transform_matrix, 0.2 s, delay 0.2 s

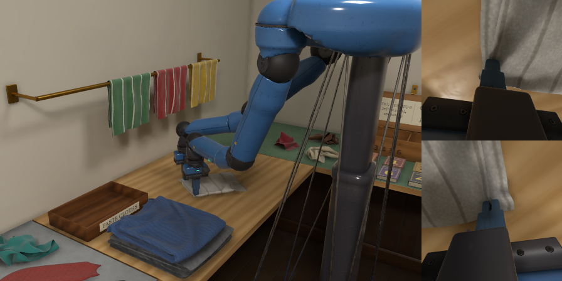R 616 -95 17, -1 -2 -100, 62 78 -2, 2. L 495 -2 15, -1 -2 -100, -62 -79 2, 0. Base. Camera -350 1236 769, 50 -80 -33, -84 -54 2
right matrix: -0.785 0.619 -0.012 0.616 0.619 0.785 -0.019 -0.095 -0.003 -0.022 -1.000 0.017; gripper: 0.002
left matrix: 0.786 -0.618 -0.013 0.495 -0.618 -0.786 -0.018 -0.002 0.001 0.022 -1.000 0.015; gripper: 0.000
base: 0.000 0.000 0.000

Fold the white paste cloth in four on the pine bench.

right matrix: -0.785 0.619 -0.012 0.616 0.619 0.785 -0.019 -0.095 -0.002 -0.022 -1.000 0.017; gripper: 0.000
left matrix: 0.786 -0.618 -0.016 0.496 -0.618 -0.786 -0.020 -0.002 0.000 0.026 -1.000 0.012
